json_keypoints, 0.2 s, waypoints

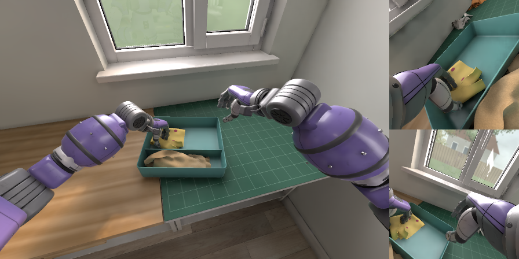R 557 -79 213, 27 32 -91, 92 19 34, 39, tips 15 20 124, 21 74 126, 4 74 125, -13 74 122. L 581 159 28, -8 3 -100, -93 35 8, 37, tips 15 -22 125, 21 -74 125, 4 -74 125, -12 -73 122. Base. Head 2 45. Camera 168 3 515, 71 3 -71, 4 -100 0
{"right": {"points": [524.2, -117.6, 321.4, 529.7, -84.6, 202.4, 584.3, -73.4, 222.9], "thumb": [14.8, 19.8, 124.1], "index": [20.8, 74.1, 125.5], "middle": [3.9, 74.3, 125.3], "ring": [-12.6, 74.4, 121.9]}, "left": {"points": [589.8, 155.1, 147.3, 554.2, 169.0, 30.0, 607.2, 149.1, 25.3], "thumb": [14.8, -21.9, 124.6], "index": [21.1, -73.5, 125.0], "middle": [4.0, -73.9, 125.0], "ring": [-12.4, -73.3, 121.8]}, "base": [0.0, 0.0, 0.000], "head": [0.036, 0.784]}

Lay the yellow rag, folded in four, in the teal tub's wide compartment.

{"right": {"points": [524.2, -117.6, 321.4, 529.6, -84.6, 202.4, 584.4, -73.4, 222.9], "thumb": [14.9, 19.5, 124.2], "index": [20.8, 74.3, 124.8], "middle": [3.9, 74.4, 125.3], "ring": [-12.6, 74.5, 121.8]}, "left": {"points": [585.2, 157.6, 147.1, 554.9, 169.5, 29.4, 597.0, 153.7, 25.6], "thumb": [14.9, -28.2, 124.4], "index": [21.1, -67.3, 125.0], "middle": [4.0, -67.5, 124.9], "ring": [-12.4, -64.0, 121.8]}, "base": [-0.1, -0.1, 0.000], "head": [0.034, 0.784]}
